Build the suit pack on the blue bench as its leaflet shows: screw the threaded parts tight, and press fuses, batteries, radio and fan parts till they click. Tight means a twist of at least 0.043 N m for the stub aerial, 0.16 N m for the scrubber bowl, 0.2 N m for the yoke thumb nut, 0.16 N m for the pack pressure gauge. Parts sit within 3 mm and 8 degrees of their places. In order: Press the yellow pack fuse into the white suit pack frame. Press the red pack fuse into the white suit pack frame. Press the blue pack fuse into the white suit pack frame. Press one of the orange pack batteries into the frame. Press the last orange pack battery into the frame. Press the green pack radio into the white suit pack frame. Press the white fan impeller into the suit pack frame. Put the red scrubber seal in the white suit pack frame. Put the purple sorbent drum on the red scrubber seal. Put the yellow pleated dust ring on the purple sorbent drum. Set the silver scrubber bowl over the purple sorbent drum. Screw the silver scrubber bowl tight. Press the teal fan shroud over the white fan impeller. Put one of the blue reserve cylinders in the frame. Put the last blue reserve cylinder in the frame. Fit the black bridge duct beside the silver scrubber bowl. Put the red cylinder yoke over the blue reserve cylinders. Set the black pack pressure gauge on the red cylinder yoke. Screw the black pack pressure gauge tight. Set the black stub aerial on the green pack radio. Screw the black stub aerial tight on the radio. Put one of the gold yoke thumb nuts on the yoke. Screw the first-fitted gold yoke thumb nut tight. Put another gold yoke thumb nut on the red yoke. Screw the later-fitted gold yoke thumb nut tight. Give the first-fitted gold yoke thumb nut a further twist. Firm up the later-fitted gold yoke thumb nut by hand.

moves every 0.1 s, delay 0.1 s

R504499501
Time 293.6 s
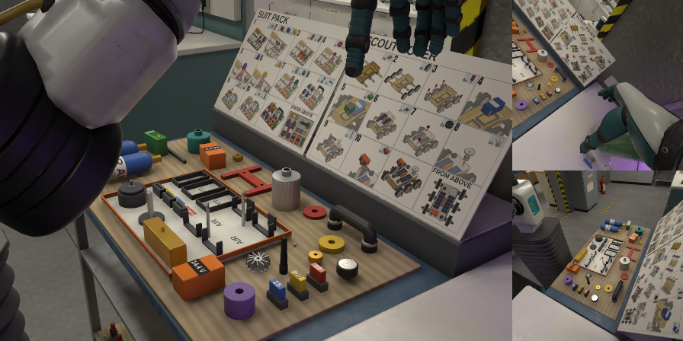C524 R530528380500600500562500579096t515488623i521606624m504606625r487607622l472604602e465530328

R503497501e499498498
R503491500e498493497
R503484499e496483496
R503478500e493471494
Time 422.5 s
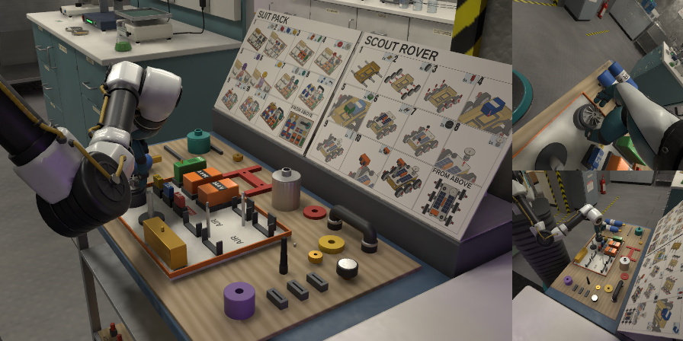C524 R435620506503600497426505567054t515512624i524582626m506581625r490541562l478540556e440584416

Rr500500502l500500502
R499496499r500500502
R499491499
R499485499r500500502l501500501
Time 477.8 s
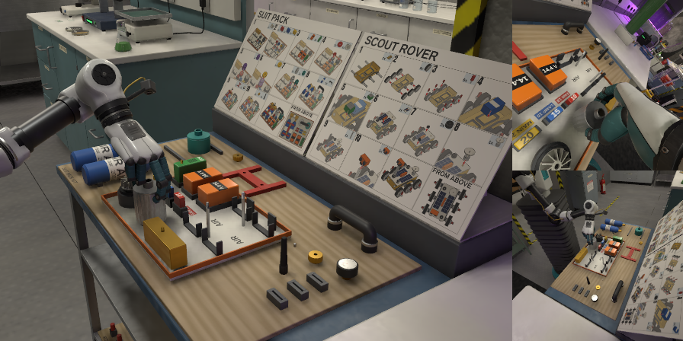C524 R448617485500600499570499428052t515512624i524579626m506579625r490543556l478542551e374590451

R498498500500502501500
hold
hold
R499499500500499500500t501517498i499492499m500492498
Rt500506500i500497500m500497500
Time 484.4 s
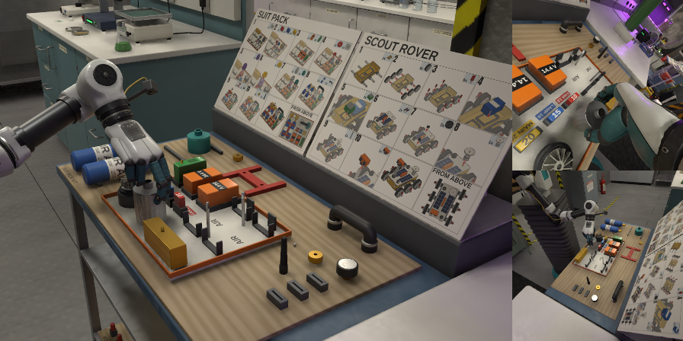C524 R448618485499600500578501437059t516509624i524583625m506584626r490542556l478541551e372591448

R499498499500449500500t499499500m500502500r500500505l500499504
R499498500500449499500r500499504
R499498500501449499500r500500503l501500502
R499498501501449500500
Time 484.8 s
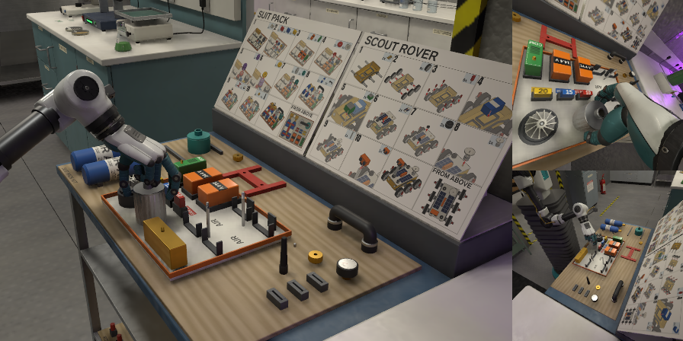C524 R448618485499600499600501506067t515506624i524587625m506588626r490542561l478540555e370595431

R499498501501448500500r500500502l500500502
R499498501501448500500l500500502
R499498500501449501500r500500502
R499498501500449501500r500499501
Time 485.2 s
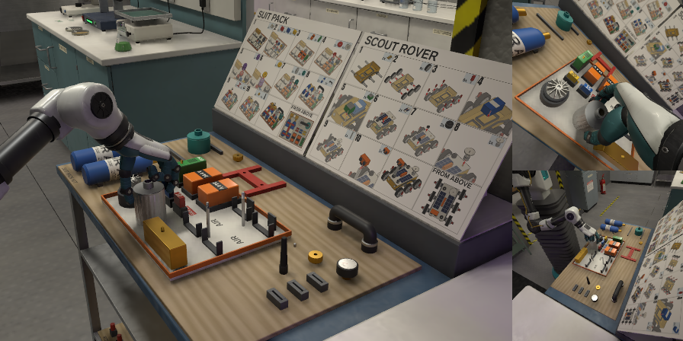C524 R448618485501600499562500579066t515506624i524587625m506588626r490541564l478540558e388587403

R499498501500449501500r500499501l500500501
R499498501501449501500r500499501
R500497501501449501500
R500497501501450501500
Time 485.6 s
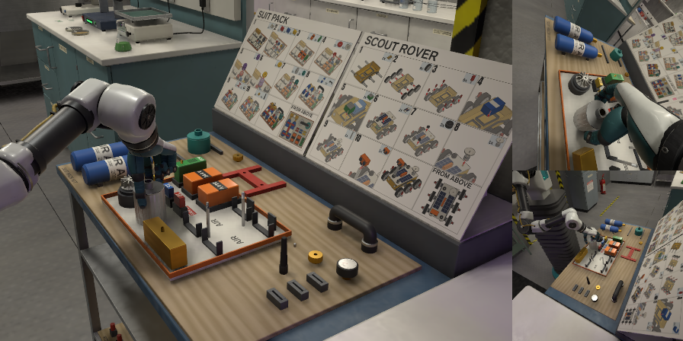C524 R448618484501600499491501600066t515506624i524587625m506588626r490540566l478540559e403578402

R500497501501449501500
R499498501500448501500
R498498501500452501500
R498497501500470501500
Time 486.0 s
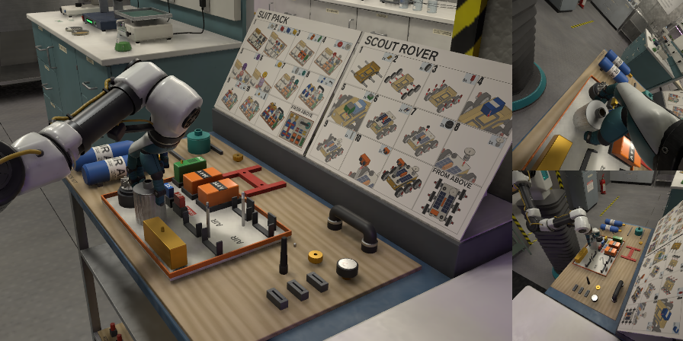C524 R448618485501600500426501567066t515506624i524587625m506588626r490540566l478540559e409576422

R498497500500488501500
R499497499
hold
Rt500505500i500495500m500495500
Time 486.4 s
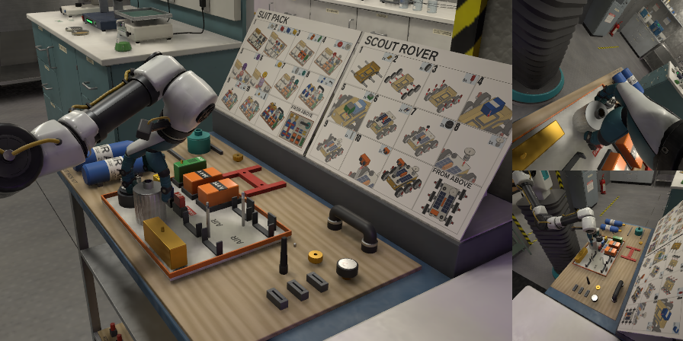C524 R448617485500600501415500552066t515506624i524587625m506588626r490540566l478540559e409576426

R499499500499501500500
R499499500499502500500i500495500m500495500
R498498500500502500500t500504500i500495500m500494500
Rt500504500i500495500
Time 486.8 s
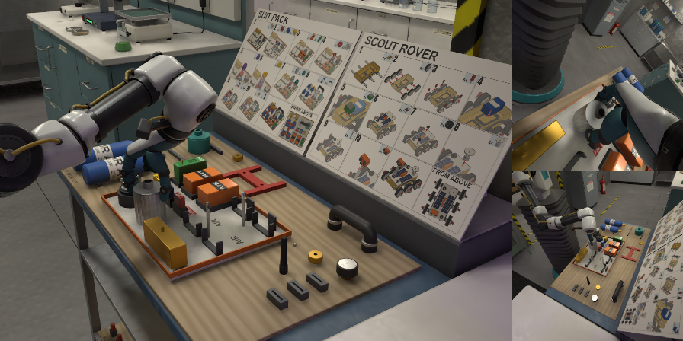C524 R448618485500600500416500554057t515510624i524583625m506583626r490540566l478540559e409576426

R499498500500502499500t500499500i499500500m500499499
R499498500500505499500t501508500i499497500m500497499r500500499
R499499499500522500500t501516498i499493499m500493498r500500497l501500498
R499499499500540500500t502521497i499490499m500490498
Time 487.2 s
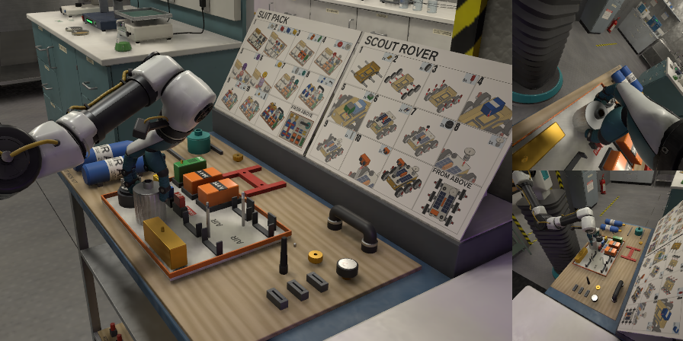C524 R448618485501600500418501557055t515511625i524581626m506581625r490540566l478540559e409576424

R499498499500549500500i499490499r500500497l501501497
R499498500501551500500t502520497i499488499m500488498r500500497
R498499500501551499500r500500497l500500498
R498499500500551499500r500500497l500500498
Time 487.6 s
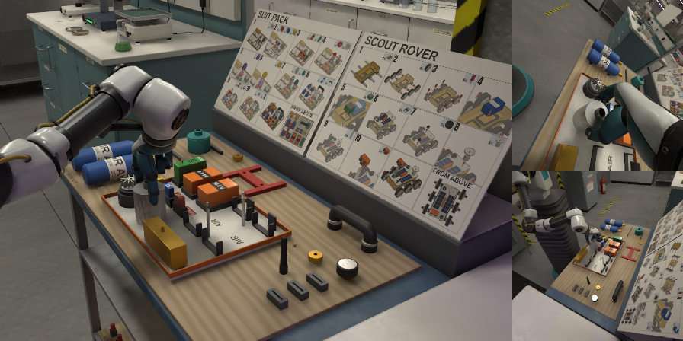C524 R448618485500600499479501598052t515514624i524581626m506581625r490540562l479540556e403578401

R498499501500550500500
R498499501500551500500r500501497l500501498
R499499500500551499500
R499498500500551499500
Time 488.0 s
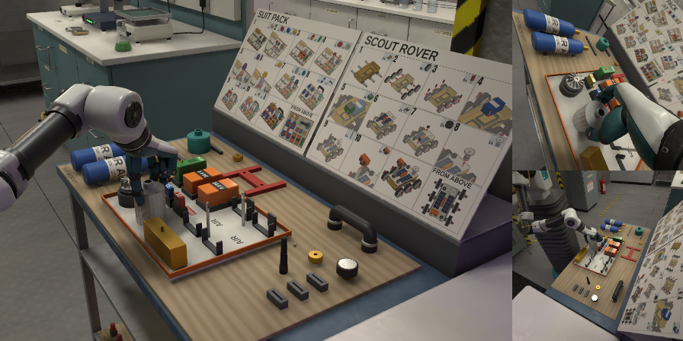C524 R448618485499600500542500591052t514513624i524581626m506580626r490540559l479541554e392584400

R499498501499551499500r499501498l500501498
R499499501499551500500
R499499501499552500500
R499499500499552500500t502521497r500502499
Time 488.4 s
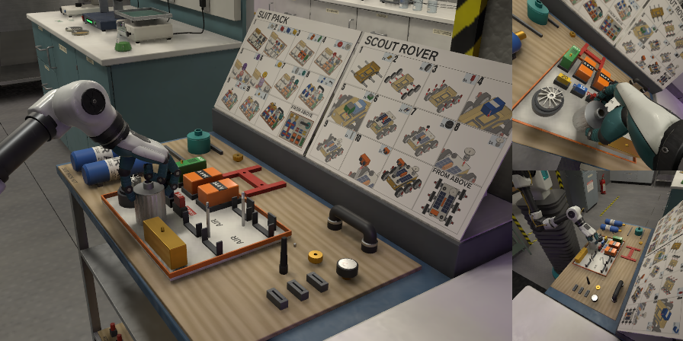C524 R448618485499600501592500538052t515513624i524580626m506580626r490542556l478542552e374595419

R498498501499551500500
R499498501499551500500
R499499501499551500500
R498498501499547500500
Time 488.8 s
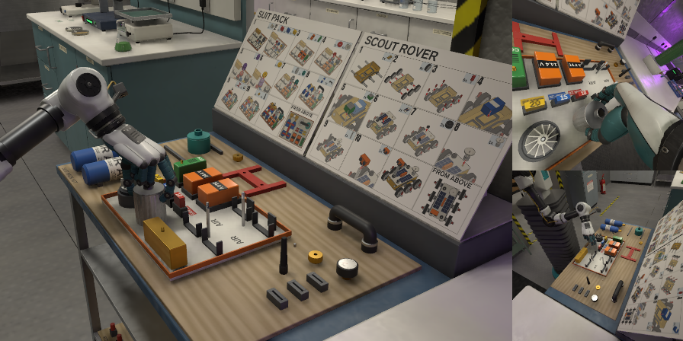C524 R448618485499600501594501465052t515512624i524580626m506579626r490543556l478542551e369594440

R498498501499530500500
R499498501499512500500
hold
hold
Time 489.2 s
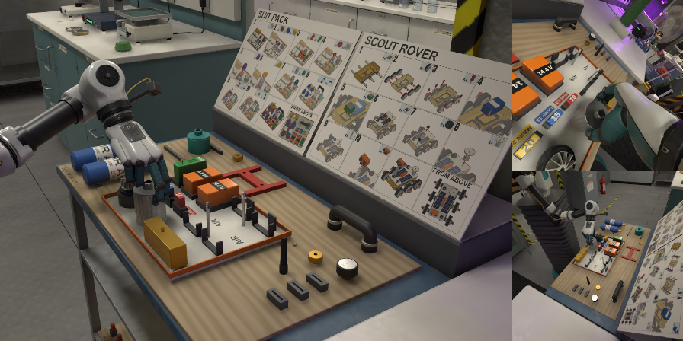C524 R448618485500600500568500427052t514512624i524580626m506579626r490543556l478542551e374590450

Rt503516498i499492499m500492498
R499498500500499501500t501505500i500497500m500497500
R499498500500498500500t500499500i500501500m500501500
R498498500500495500500t499497500i500503500m500503500
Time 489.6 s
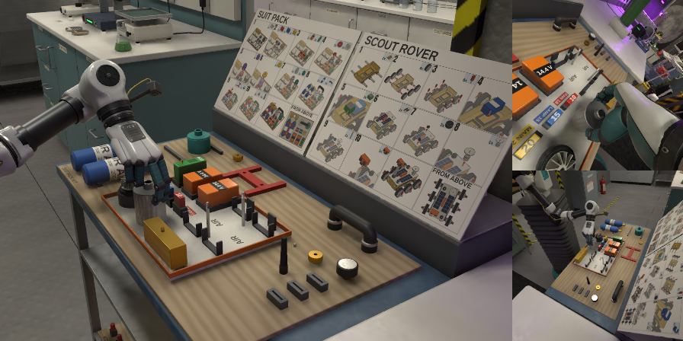C524 R448618485500600500569500427053t515512624i524580626m506580626r490543556l478542551e374590450

R498498501500478500500t499496500i500505500m500505500
R499499501500460500500t500494500i500507500m500508500r500498504l501498503
R499499499500451500500t501496500i499505500l500499503
R498498498500449500500t501499500i499502500m500503500r500498507l501498505
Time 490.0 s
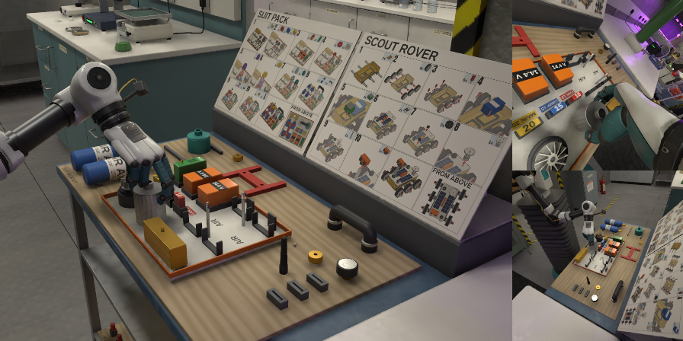C524 R448618485499600500588501452063t514507625i524586626m506585626r490543556l478542552e370593444

R499498499500449499500m500500499r500500504l500499503
R499498500501449499500r500500502
R499498501501449500500m500499500r500500502l500500502
R499499501500449500500
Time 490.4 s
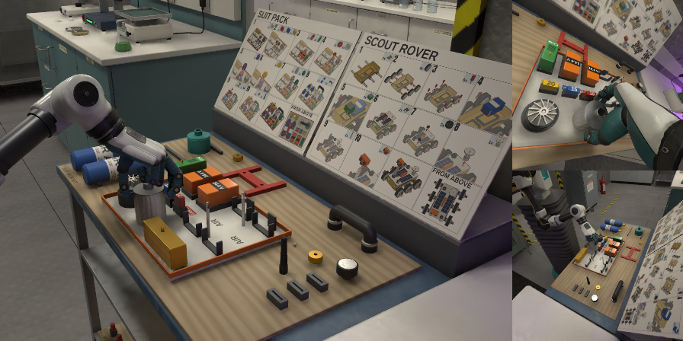C524 R448618485500600499597500525067t515506625i524588626m506588625r490541562l478540556e371595424

R499499501500449500500r500500502
R499498500501450501500r500500502l500500501
R499498500501449501500
R499498500501449501500
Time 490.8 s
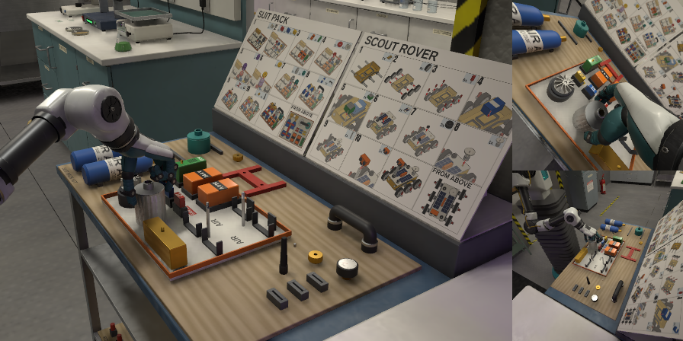C524 R448618485501600499554501584066t515506625i523588626m506587626r490541565l478540558e388587403

R499498501500449501500r500499501l501500501
R500498501500449501500
R500498501500449501500
R500498500500449501500
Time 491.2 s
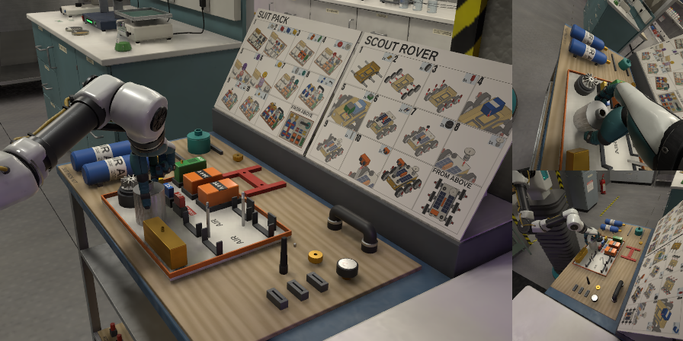C524 R448618485501600499482501598066t515506625i523588626m506587626r490540566l479540559e403578402

R499498501500449501500
R499497501500452501500l500499500
R498497501500469501500
hold
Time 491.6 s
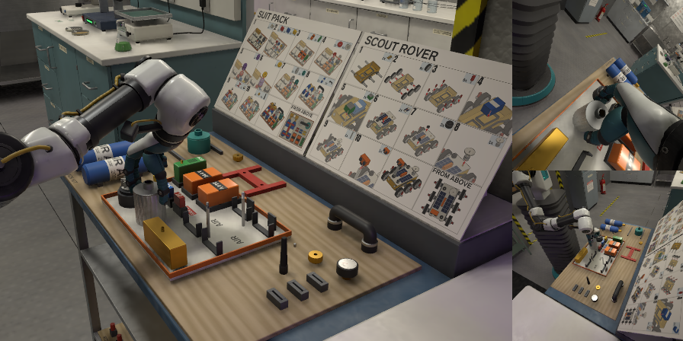C524 R448618485501600501421501561066t515506625i523588626m506587626r490540566l479539560e409577422

R498498498499498501500
hold
hold
R499498500500501500500t500504500i500497500m500495500
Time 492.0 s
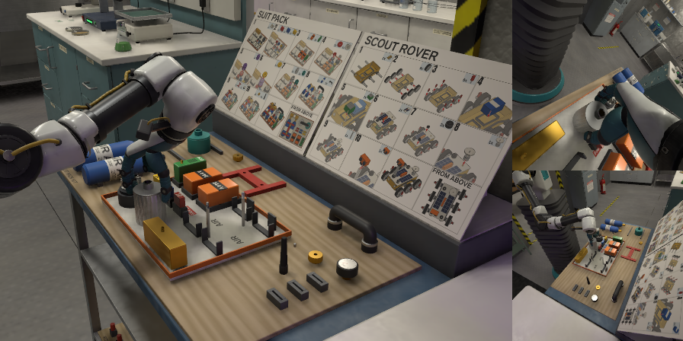C524 R448618485500600500415500553066t515506625i523588626m506587626r490540566l479539560e409576426

R499498501500502500500
Rt500504500i500497500m500495500
R499499500500502499500t500504500i500497500m500495500
Rt500504500i500496500m500495500
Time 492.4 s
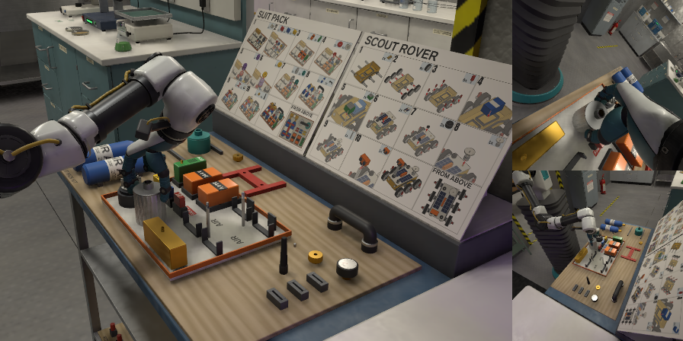C524 R448618485500600500416500554059t515510625i523585626m506582626r490540566l479539560e409576425

R499498499500505500500t500499500i500496500m500499500
R499498499499523500500i500496500
R499499499499542500500i500499500
R499499499500551500500t501508500i500497500m500495499r500501499
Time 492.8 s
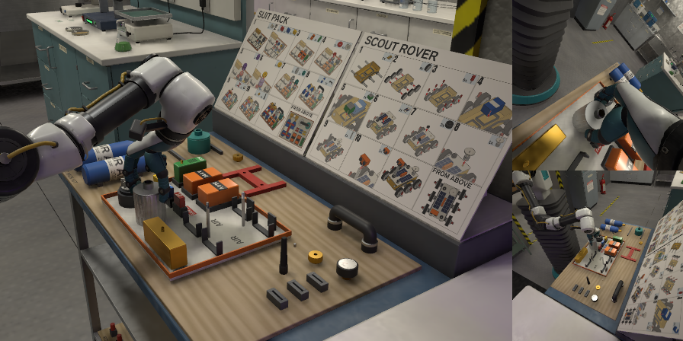C524 R448618485500600499425501566057t515510625i524581626m506582626r490540566l479539560e409576421

R499499499501552499500t501516499i499493499m500491498r500500497l500500498
R499499500501551499500t501521497i499490498m500488497l501500497
R499498500501551500500i499489498m500487497r500500497
R499498501501552500500r500500497l501501497
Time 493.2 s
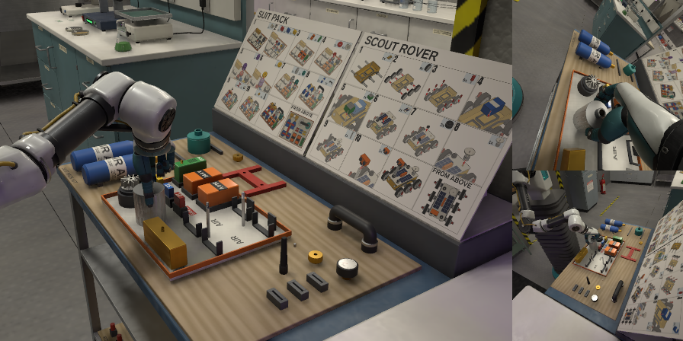C524 R448618485500600499499501600052t515514625i524581625m506581626r490540564l479539557e399579399

R499498501500551499500t501517497r500500497
R499498501500551499500i498490499r500500497l500500498
R499498501500552499500r500500497l500500498
R499498500499553499500
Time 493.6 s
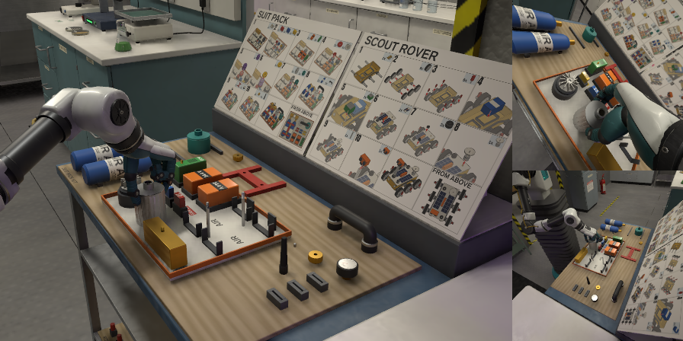C524 R448618485499600500560501580052t515513624i524580625m507581625r490540561l479539555e386588404

R499498500499553499500m500489497r500501498l500501498
R499498500499540499500
R499497500499519499500
Rr499501498l500501499
